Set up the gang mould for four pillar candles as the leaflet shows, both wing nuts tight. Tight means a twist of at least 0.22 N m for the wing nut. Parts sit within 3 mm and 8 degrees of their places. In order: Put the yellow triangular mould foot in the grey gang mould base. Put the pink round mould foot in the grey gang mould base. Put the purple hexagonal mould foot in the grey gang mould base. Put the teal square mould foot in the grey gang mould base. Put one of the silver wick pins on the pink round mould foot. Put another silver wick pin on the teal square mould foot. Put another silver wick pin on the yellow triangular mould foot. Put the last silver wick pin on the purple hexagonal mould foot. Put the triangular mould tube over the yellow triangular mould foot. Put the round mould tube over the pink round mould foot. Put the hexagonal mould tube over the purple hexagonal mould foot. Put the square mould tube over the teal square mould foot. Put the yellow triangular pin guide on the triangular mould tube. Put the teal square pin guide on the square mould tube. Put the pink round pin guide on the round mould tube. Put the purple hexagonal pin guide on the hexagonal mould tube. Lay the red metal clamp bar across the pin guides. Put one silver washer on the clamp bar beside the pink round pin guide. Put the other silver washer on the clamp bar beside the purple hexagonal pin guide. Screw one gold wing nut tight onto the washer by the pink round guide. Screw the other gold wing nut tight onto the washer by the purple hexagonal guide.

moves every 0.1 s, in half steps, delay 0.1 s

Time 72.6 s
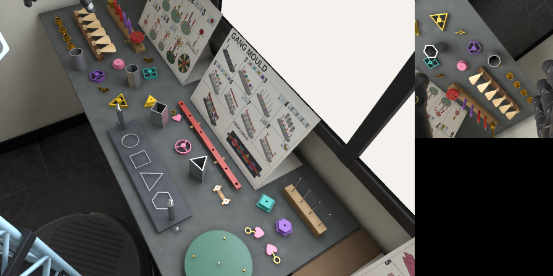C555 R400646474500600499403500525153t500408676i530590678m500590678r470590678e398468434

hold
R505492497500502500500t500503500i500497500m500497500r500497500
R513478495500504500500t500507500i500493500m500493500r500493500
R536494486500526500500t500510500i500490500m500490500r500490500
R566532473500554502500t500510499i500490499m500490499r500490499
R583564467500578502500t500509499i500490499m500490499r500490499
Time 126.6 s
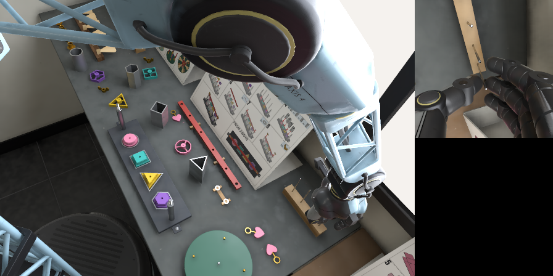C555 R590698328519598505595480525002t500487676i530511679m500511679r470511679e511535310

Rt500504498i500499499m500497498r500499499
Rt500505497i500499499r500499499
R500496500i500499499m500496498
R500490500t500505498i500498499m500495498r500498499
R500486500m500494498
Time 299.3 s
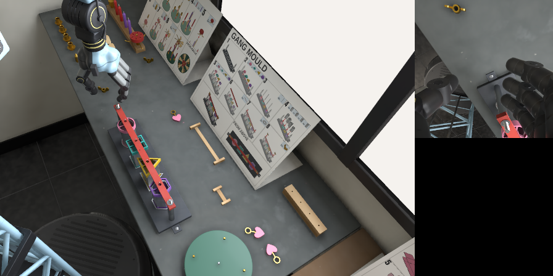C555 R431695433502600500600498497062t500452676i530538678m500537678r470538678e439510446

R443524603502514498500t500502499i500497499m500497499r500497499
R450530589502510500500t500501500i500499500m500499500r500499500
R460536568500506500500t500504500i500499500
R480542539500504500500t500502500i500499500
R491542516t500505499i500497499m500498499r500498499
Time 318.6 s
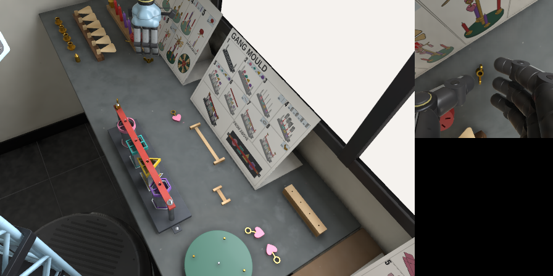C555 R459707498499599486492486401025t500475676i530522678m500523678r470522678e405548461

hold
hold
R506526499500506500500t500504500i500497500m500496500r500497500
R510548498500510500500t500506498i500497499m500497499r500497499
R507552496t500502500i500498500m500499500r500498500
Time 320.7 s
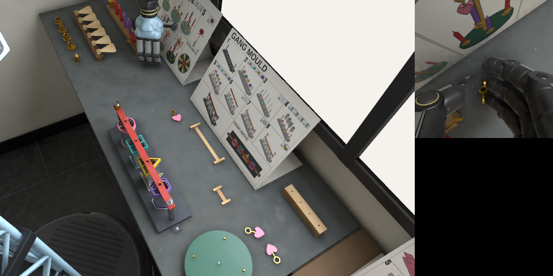C555 R460719498499599486488486402002t500486676i530509679m500511678r470511678e408560460

Rt500501500i500499500m500498500r500499500
Rt500503499i500498499m500498499r500499499
Rt500506497i500497498m500496498r500498498
Rt500509496i500496498m500495497r500496498
hold
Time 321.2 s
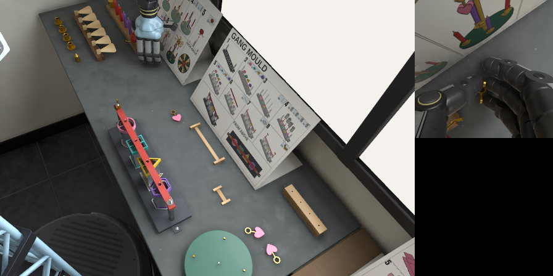C555 R460719498499599486488486402000t500488676i530506677m500511678r470508677e408560460

R500498500i500497499m500493497r500496499
R500494500m500492497r500497499
R500488500
R500482500
R500478498t500507497
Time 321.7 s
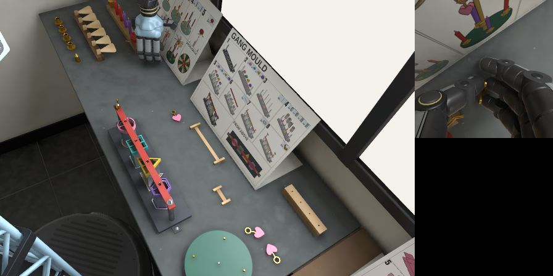C555 R460717498499599486488486402000t500489675i530503676m500512678r470506677e407558460

R500476498
R500480500
R500490500
hold
hold
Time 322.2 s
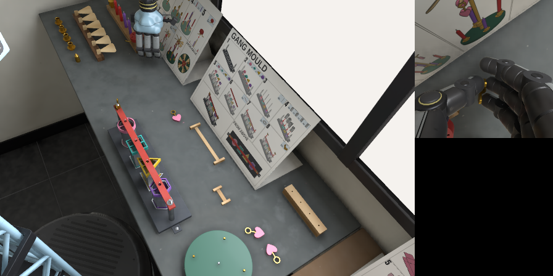C555 R460713498499599486488486402000t500489675i530503676m500512678r470506677e407554460

R501478496
R502458483500498500500
R507448451500486500500
R514456415498474500500
R519464393498464500500
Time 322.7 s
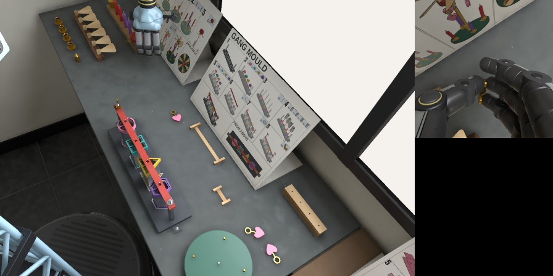C555 R461705491500599487495487401000t500489675i530503676m500512678r470506677e407545461

R521470383498458500500
R519474377498452500500
R519476377498446500500
R519478377500442498500
R521478376500440498500
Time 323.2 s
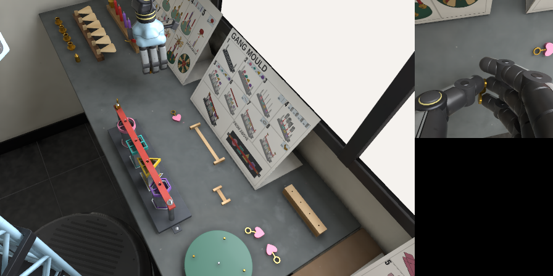C555 R466698460506599488537486408000t500489675i530503676m500512678r470506677e421523456

R521478376498438500500
R521480376498436500500
R519480377498432500500
R518480377498432500500
R519478377498432500500
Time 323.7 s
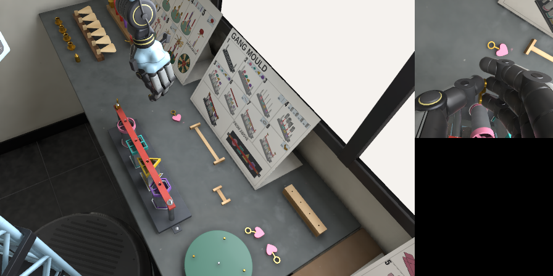C555 R472692428512599493583486445000t500489675i530503676m500512678r470506677e450509440

R519480377500430502500e587484429
R521480376500430502500e579490431
R519480377500432500500e571496435
R519478377500434500500
R519478375500434500500m500491497r500499500
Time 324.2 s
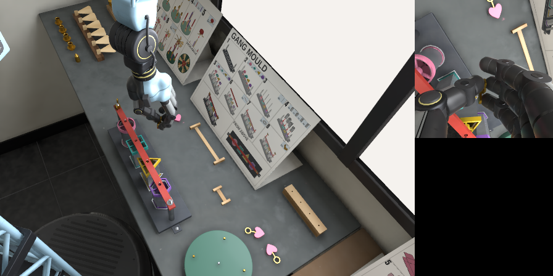C555 R477687395514599502599486506000t500489675i530503676m500512678r470506677e471506422

R521480374500436500500
R521480376498440500500
R521480376498444500500e551510435
R521480376500448502500e550512431
R520480379500452502500e548510430
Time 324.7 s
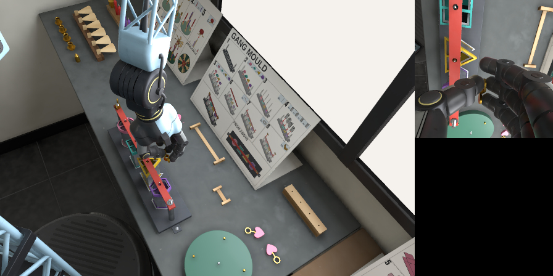C555 R482681363510599509581486558000t500489675i530503676m500511678r470507678e487507404

R519482383498458500500e543512429
R518488396498466500500e538516434
R515496413500476500500
R509510441500486500500
R505522468498494500500
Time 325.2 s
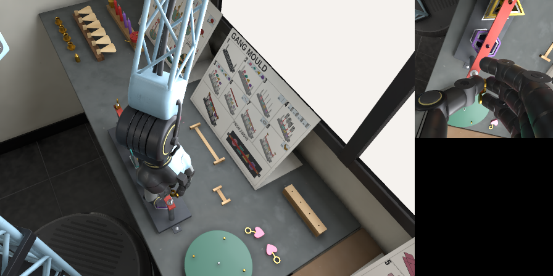C555 R486678336506599513558486580000t500489675i530503676m500511678r470507678e498510386

R502518489
hold
R500500500500500498500
hold
hold
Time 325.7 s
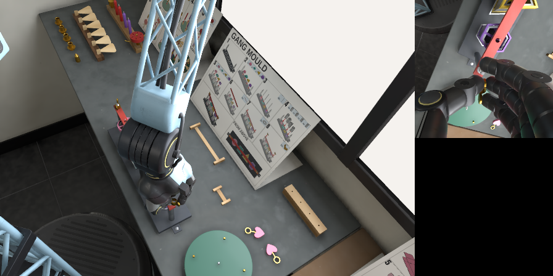C555 R487681334506599512557486581000t500489675i530503676m500511678r470507678e500514384

R488506511502500498500
R478514519
R481514517
R494510510500500498500
R498508500
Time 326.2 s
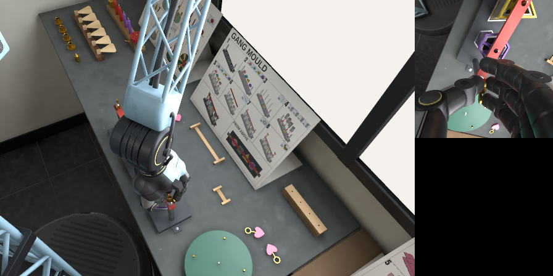C555 R484684337508599513557485581000t500489675i530503676m500511678r470507678e500518387

R500508498
R500508500
R500508500
R500508500
R500510500
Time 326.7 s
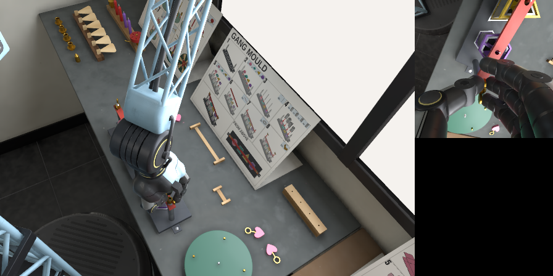C555 R484686337508599513557485581000t500489675i530503676m500511678r470507678e500521388

R500510500
R500508500
hold
Rt500506498m500490496r500497499
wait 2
R498504498t500503499m500495498r500499499
Rt500500499m500500501r500501500
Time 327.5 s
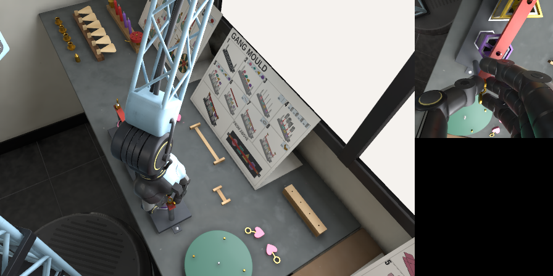C555 R484687337508599513556485581000t500489675i530503676m500511678r470507678e501523388

Rt500499500i500501500m500501500
R500502500r500501500
Rt500498500i500502500m500500499r500501500
R502500500498500502500t500498500i500502500m500501499r500501500
R514502497486500509500t500494500i500506500m500504499r500505500
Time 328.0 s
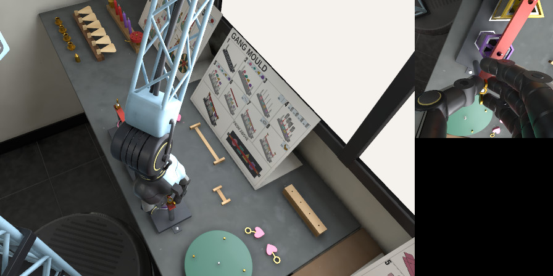C555 R484688337508599513556485581003t500488675i530503676m500514679r470509678e501523388

R526502496475500516500t500489500i500513501m500508499r500510500
R519500510480500511500t500484501i500516502m500510500r500513501
R507498523491502504500t500482500i500517502m500511500r500514500
R499500531498504500500t500482499i500515501m500511500r500513500
R501500533500506500500t500486499i500514500m500511500r500512500
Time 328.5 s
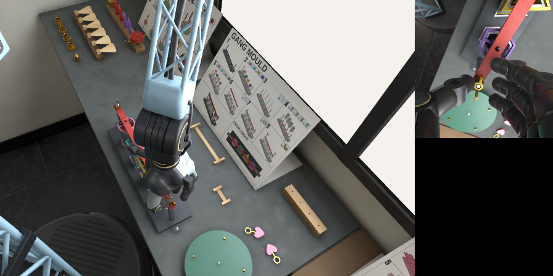C555 R487688338500600500558500582029t500472676i530520678m500524678r470521678e497518392

R510500535500506500500t500496500m500507500
R520498534500508500500t500502500e493480504
R534500525500508500500t500504501
R547500510500508500500t500506500
R548500485500508500500t500506500
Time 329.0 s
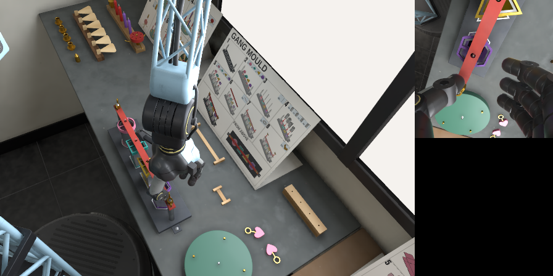C555 R490688346500600500563500578051t500460676i530533678m500534678r470533678e496514393

R543500462500508500500t500505500
R519500449500508500500
R494500448500508500500
R469500462502508500500t500498500
R456500479500510500500t500496500
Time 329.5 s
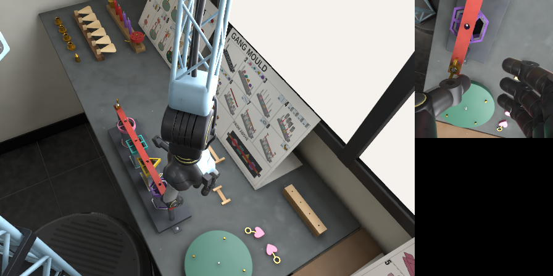C555 R497688338500600500569500572042t500469675i530534678m500534678r470533678e501511381

R456502504500510500500t500495501
R461502527500508500500t500495501
R483500543500508500500t500496501
R504500546500510500500t500498500
R530500534500510500500
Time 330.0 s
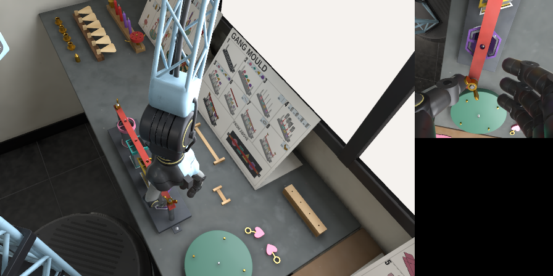C555 R489688340500600500575500567048t500463676i530534678m500534678r470533678e499513386

R545500517500510500500
R549500491502510500500t500503499
R544498468502508500500t500504499e519488440
R529498446500508498500t500504499e516500451
R502500444500506500500e513508466
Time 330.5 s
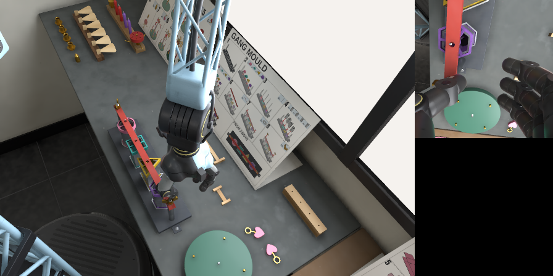C555 R499688342500600500581500559047t500464675i530534678m500534678r470533678e502508374

R476502456500508500500e508514490
R457502473500508500500t500498501e503516514
R452502498500508498500e495518534
R459500519500508498500t500497501e489512543
R477500536500508500500t500497501e488502536
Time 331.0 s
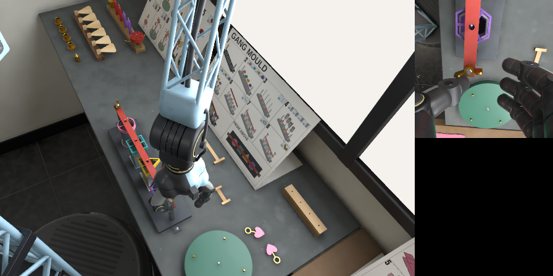C555 R493688335500600500585500553044t500467675i530534678m500534678r470533678e503511375

R498500546500508500500t500497501
R523500538500510500500
R540500524500510500500t500501500
R549500497500510500500
R546500475502510500500t500504499
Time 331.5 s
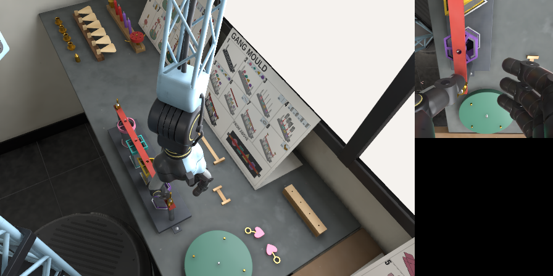C555 R494688343500600499589500546051t500460677i530534678m500534678r470533678e501509378

R528500453500508500500t500504499
R507500441500508500500t500503499
R483500451500508500500t500502500
R464500467500508500500
R455500490500508500500t500498501
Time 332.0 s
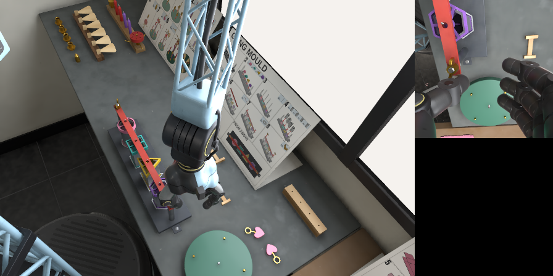C555 R499688334500600500593500537043t500467675i530534678m500534678r470533678e505507363

R456502512500508500500t500496501
R471502533500508500500
R490500545500508500500t500495501
R515500542500510500500
R535500529500510500500t500499500
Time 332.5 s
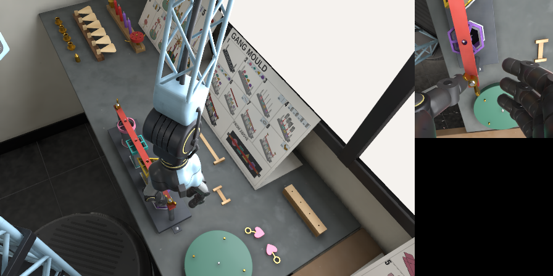C555 R491688338500600500595500530047t500464676i530534678m500534678r470533678e503509371

R546500504502510500500
R545500482502508500500t500503499
R532500462500508498500t500504499
R514500444500508498500t500505499e510502455
R490502445500508500500e508508474
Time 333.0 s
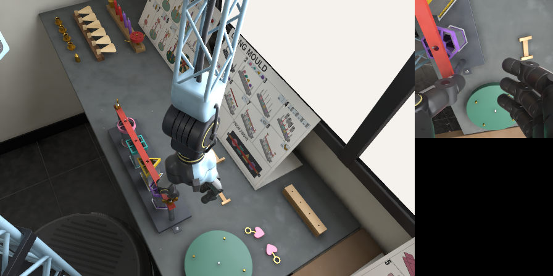C555 R500688339500600500598500521049t500462676i530534678m500534678r470533678e505505360

R468502456500508500500t500502500e505512495
R455502483500508500500e500516529
R453500509500508498500t500498500e496514546
R466500530500508500500t500496501e493508549
R480500537500508500500e491504543
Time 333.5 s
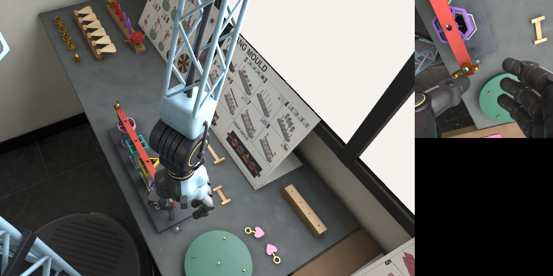C555 R493688332500600500599500513043t500468675i530534678m500534678r470533678e506508360

R492500528t500496501e494500528
Rt500498500e497500513
hold
R500500500
Ri500499500m500499500r500498500
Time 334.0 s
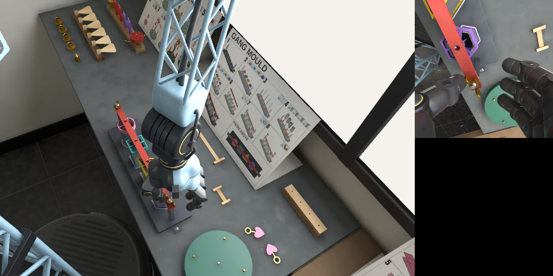C555 R491688337500600500600500510048t500463676i530534678m500534678r470533678e504508366

R498500500500502498500i500495500m500495500r500495500
R495500497500504498500i500492500m500492500r500491500
R491500496500504498500i500490500m500490500r500489500
R488500494501504496500i500489500m500489500r500489500
R488502494501506494500i500495500m500495500r500495500
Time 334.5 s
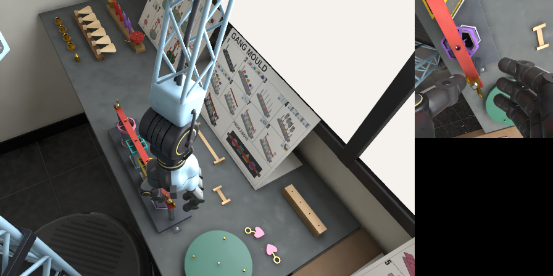C555 R489688337502600500600498507040t500463676i530525678m500525678r470523678e504509369

R491500496501506494500i500496500m500495500r500496500
R493500495499504496500t500503500i500499500m500499500
R492500494499504496500t500510498i500496499m500496499r500495498
R493500495501504496500t500503500i500498500m500498500r500499500
R493500497502508498500t500504500i500498500
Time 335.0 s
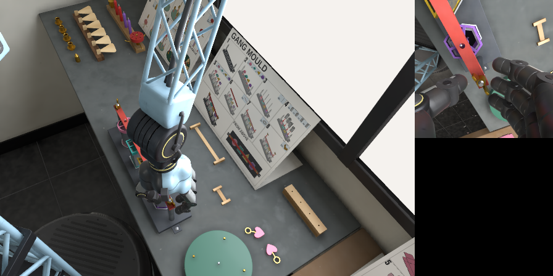C555 R487689335506600500600494503031t500465676i530520678m500520678r470518678e504512372

R496500499500528498500t500505501i500499501
R498500498500552498500t500509500
R500500500500572500500t500511500
R500500500500586500500t500506498i500496499m500496499r500495499
R500500500500598500500t500511495i500491497m500491497r500490497
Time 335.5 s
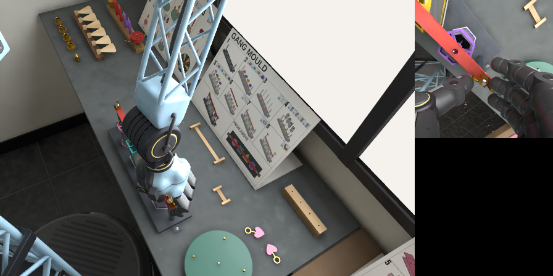C555 R487689335507600497592493461020t500476676i530518678m500518678r470518678e505509364

R500500500500606500500t500517492i500488495m500487495r500487495
R500498500502610500500t500513494i500492497m500488496r500491497
R500498500502610498500t500510496i500494498m500486496r500494498
R502498500500610498500t500506498i500498500r500498500
R502498500500608500500t500505499i500499501m500488497r500500501e502492452
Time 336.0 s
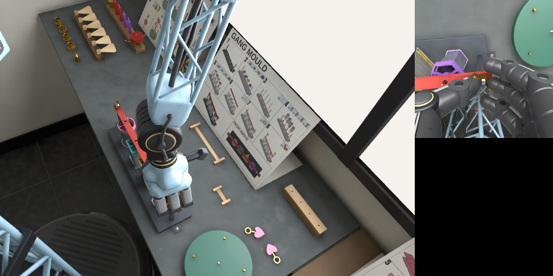C555 R486689335503600493528492404010t500483672i530506674m500516678r470505674e507507351

R502500500502602500500t500503500i500501502m500490497r500502502
R502500500502592498500t500502500i500502502m500491497r500502502
R502500500500578498500t500499500i500503501m500492497r500503501
R502502500500564500500t500498501i500504501m500493498r500503501
R502502500502538500500t500497501i500504501m500494498r500504501
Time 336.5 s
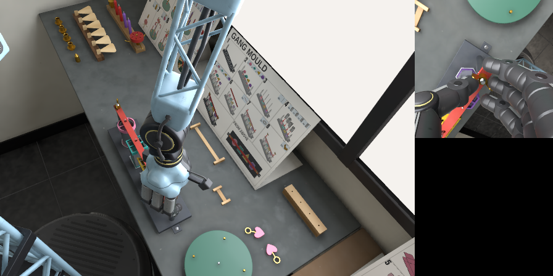C555 R486688335497600492445492417013t500480674i530507676m500516679r470506676e507505340

R502500500502516500500t500496502i500503501m500494498
Ri500502501m500494498
hold
R500502500500500500500t500499500m500495498
R500502500500482502500t500501500m500498499
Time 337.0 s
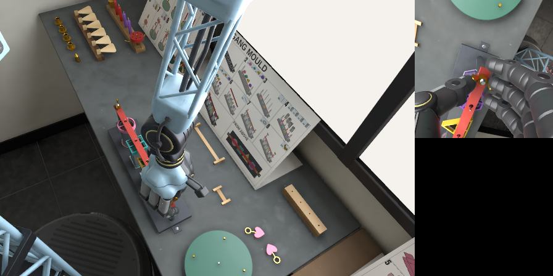C555 R487688335496600494432492427017t500477675i530511677m500517679r470510677e507505336

R500502500500466502500t500501500m500501500
R498502500500464500500t500499500
R498498500500470500500i500501500r500501500
R498480500500482500500t500498500i500502500m500502500r500502500
R500458500t500496500i500507500m500505500r500507500
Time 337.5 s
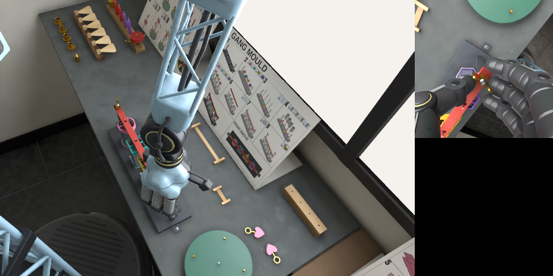C555 R487688335497600493452492413018t500476675i530511677m500518679r470510677e507505339

R498432500t500492500i500513500m500509499r500514501
R491412498t500489500i500516500m500511499r500517501
R481406498t500488501i500515501m500511500r500516501
R470412496t500487501i500514501m500511500r500514501
R464428496t500487500i500513500m500511500r500513500
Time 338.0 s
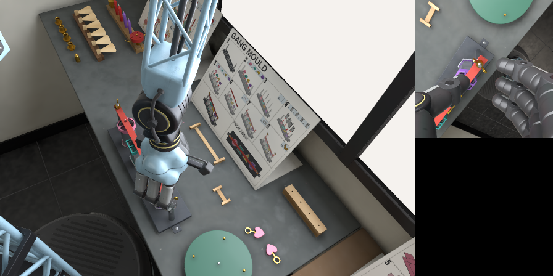C555 R485670335498600493455493411040t500466676i530527678m500529678r470527678e498486341

R464444496t500491500i500509500m500509500
R472462496t500496500
R481476496
R489488498t500501500
Rt500502500
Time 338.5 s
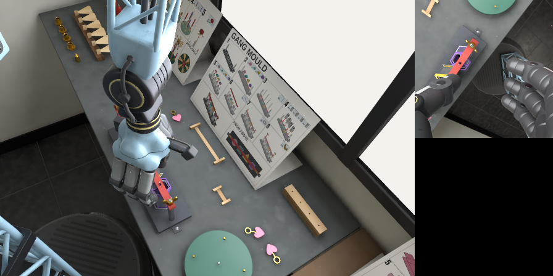C555 R477657334498600493455493411063t500455676i530540678m500540678r470540678e490472340

Rt500503500
Rt500502500
hold
hold
hold
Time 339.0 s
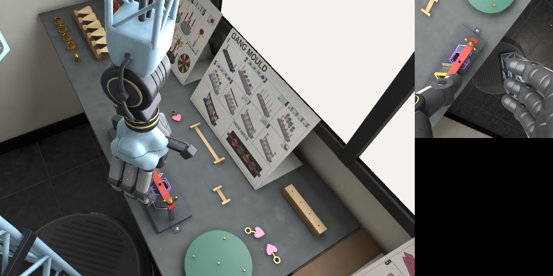C555 R477656334497600493455492411061t500457676i530540678m500540678r470540678e489472340

hold
hold
hold
hold
hold
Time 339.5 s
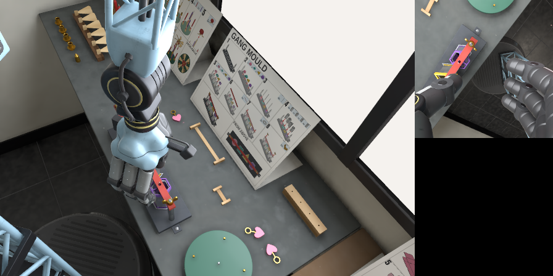C555 R477656334497600493455492411061t500457676i530540678m500540678r470540678e489472340

done
